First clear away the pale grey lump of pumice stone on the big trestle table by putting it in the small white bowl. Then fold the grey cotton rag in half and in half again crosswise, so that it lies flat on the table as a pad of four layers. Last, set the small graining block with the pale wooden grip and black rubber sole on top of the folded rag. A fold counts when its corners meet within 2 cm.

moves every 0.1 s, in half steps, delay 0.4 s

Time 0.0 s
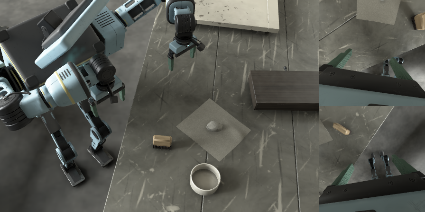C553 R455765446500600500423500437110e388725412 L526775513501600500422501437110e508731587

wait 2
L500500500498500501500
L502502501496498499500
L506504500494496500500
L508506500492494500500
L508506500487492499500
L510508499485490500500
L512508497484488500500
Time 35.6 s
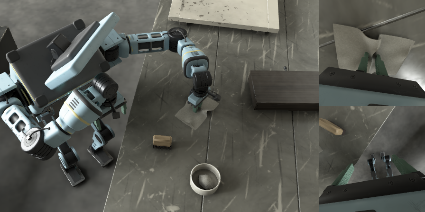C553 R455788446500600500422501437110e398766405 L547837495500600500434500425020e524792568

L510506489
hold
hold
L502506499500500500497
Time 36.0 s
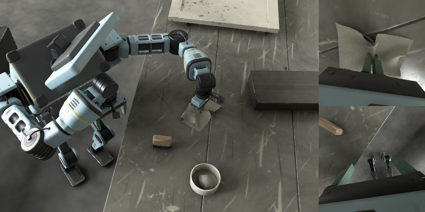C553 R455788446500600500422501437110e398766405 L551837492500600500434500425003e525792564

hold
hold
hold
L500504500
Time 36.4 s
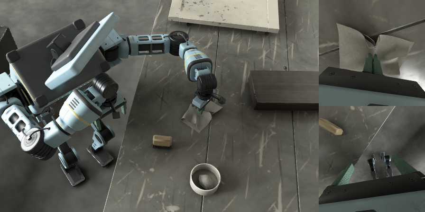C553 R455788446500600500422501437110e398766405 L552837491500600500434500425003e525793562

L500492500499500502500
L502478499495500503500
L502464499493500504500
L501458502495500503500
L501460502495500505500
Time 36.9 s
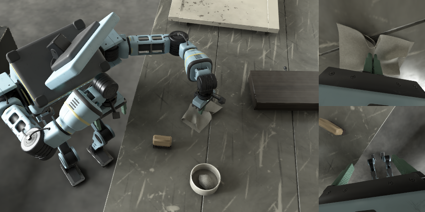C553 R455789446500600500422501437110e398766405 L552837491500600500434500425003e525793562

L501468502
L500482500499500502500
hold
hold
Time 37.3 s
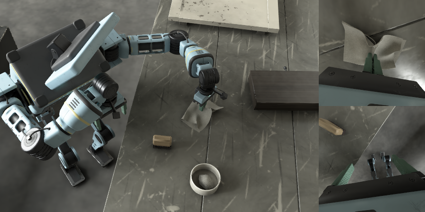C553 R455788446500600500422501437110e398766405 L552829491497600496434495425002e525791563

hold
L503480503495500503500
L503462505490500509500
L509452510481500515500
L512454513477500521500
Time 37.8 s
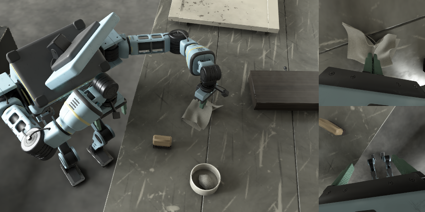C553 R455789446500600500422500437110e398766405 L552826491495600495434493425002e525790563

L518462520475500521500e496492522
L524476527476500519500e496490524
L530494535481500515500
L536512540485500514500
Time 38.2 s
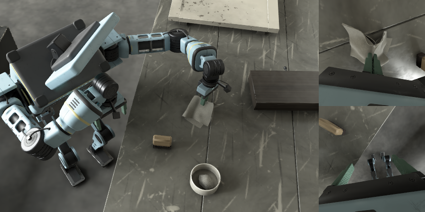C553 R455789446500600500422501437110e398766405 L553820492489599488435484426002e525789564

L538526542485500512500
L536534540485500512500
L533536539487500512500
L533538537487500512500
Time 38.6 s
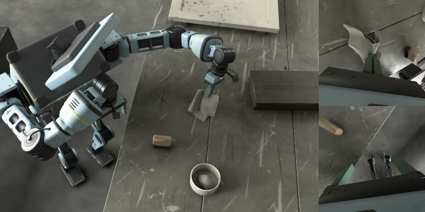C553 R455789446500600501422501437110e398766405 L558814498476593472439463430002e524787569

L532540535486500510500
L530542533488500509500
L524536529488500509500
L521532523490500509500
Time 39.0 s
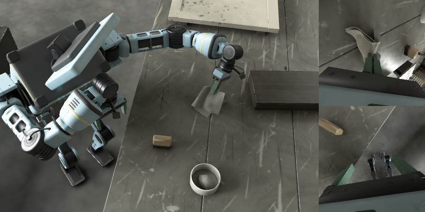C553 R455788446500600500422501437110e398766405 L566821506467586462443450435002e523790571

L517528518490500509500
L515524517492500508500
L509514510
hold
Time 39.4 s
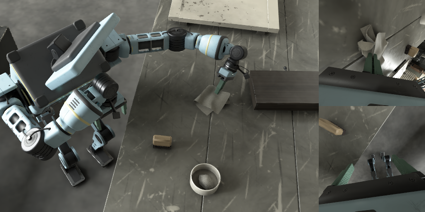C553 R455789446500600500422501437110e398766405 L572829513460579454447439441002e524793569

hold
L500502500500498500500
hold
L500502500500500500500
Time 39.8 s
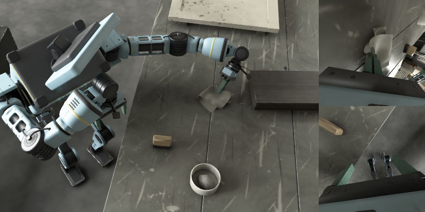C553 R455789446500600500422500437110e398766405 L575834517456574450451433445003e525795564

hold
L499502498
hold
L496490493503500497500
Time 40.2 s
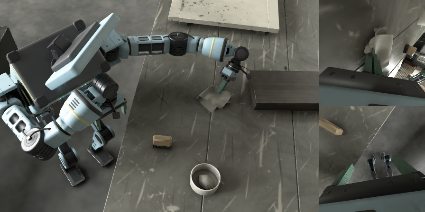C553 R455789446500600500422501437110e398766405 L575834517456574449451433444003e525795564

L488476487507500494500
L483462482512500491500
L480454479513500488500
L476452473511500489500
L474454472512500491500
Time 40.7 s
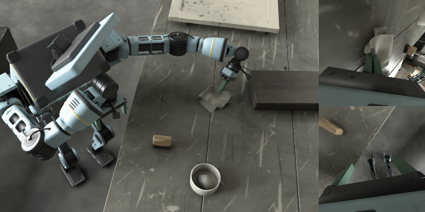C553 R455789446500600500422501437110e398766405 L575834517456574450451433444003e525795565

L473454468512500491500
L470454467510500491500e502478499
L470458467510500491500
L470460467510500491500
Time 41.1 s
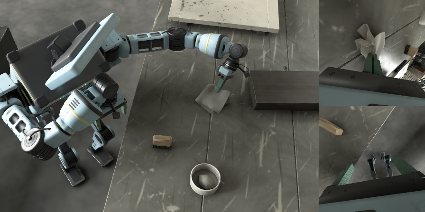C553 R455789446500600500422500437110e398766405 L571825512462582457446442439002e524792570

L470464467511502493500
L470468467509502494500
L473474468507500494500
L476478473505500495500
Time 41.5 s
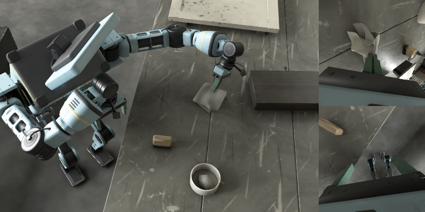C553 R455788446500600500422500437110e398766406 L565814505469588464442453434002e524788571

L483484482503500497500
hold
hold
hold
